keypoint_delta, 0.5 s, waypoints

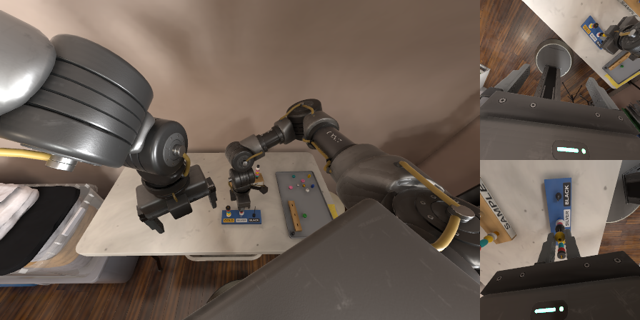R 6 650 337, 0 100 0, 18 0 -98, 19. L -117 350 160, 0 100 0, 88 0 47, 110. Base. Camera 780, 0 73 68, 100 0 0

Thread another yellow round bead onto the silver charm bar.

R500521499503499483496499520 L500500500 B500500500
